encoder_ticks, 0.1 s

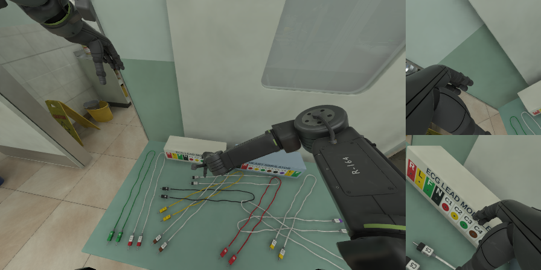R joints 92 18 -128 107 -148 55 -59, 489 -4 124, -1 15 -99, 100 4 0, 81, tips 13 -11 103, 20 89 104, 5 90 105, -8 34 56, -18 33 50. L joints 153 51 -126 101 103 -72 43, 512 249 552, 0 0 -100, -100 0 0, 81, tips 13 10 103, 18 -89 104, 3 -90 105, -11 -90 102, -24 -88 86. Torso joints 802. Base. Camera 135 2 694, 70 0 -71, 1 -100 0
3091,2250,594,3260,370,2676,1372,81,13,-11,103,20,89,104,5,90,105,-8,34,56,-18,33,50,3785,2623,613,3199,3224,1230,2542,81,13,10,103,18,-89,104,3,-90,105,-11,-90,102,-24,-88,86,802,0,0,2048

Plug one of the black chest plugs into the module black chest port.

3084,2246,593,3253,365,2676,1374,81,13,-8,104,20,85,105,5,87,105,-8,34,56,-18,33,51,3785,2623,613,3199,3224,1230,2542,81,13,10,103,18,-89,104,3,-90,105,-11,-90,102,-24,-88,86,802,0,0,2048
